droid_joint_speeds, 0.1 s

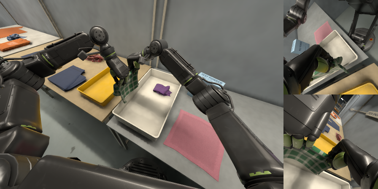R joints 76 -2 -56 60 74 -62 -18, 575 167 1071, 8 23 -97, 35 91 24, 1, tips 16 32 123, 21 47 125, 3 47 126, -12 47 122, -27 49 109. L joints 92 49 -79 94 116 -91 -63, 444 202 1071, 7 16 -98, 36 92 18, 0, tips 13 -36 125, 21 -50 126, 2 -50 126, -13 -48 122, -27 -49 109. Torso joints 448. Base. Head 10 49. Camera 102 20 1414, 65 12 -75, 18 -98 0

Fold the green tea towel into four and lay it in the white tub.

[0.00, -0.01, 0.00, -0.02, 0.00, 0.00, 0.00, 1.00, 0.000, 0.000, 0.000, 0.000, 0.000, 0.000, 0.000, 0.000, 0.000, 0.000, 0.000, 0.000, 0.000, 0.000, 0.000, 0.00, 0.01, 0.00, 0.00, 0.00, 0.00, -0.01, 1.00, 0.000, 0.000, 0.000, 0.000, 0.000, 0.000, 0.000, 0.000, 0.000, 0.000, 0.000, 0.000, 0.000, 0.000, 0.000, 0.000, 0.005, 0.084, 0.10, 0.00, 0.00]
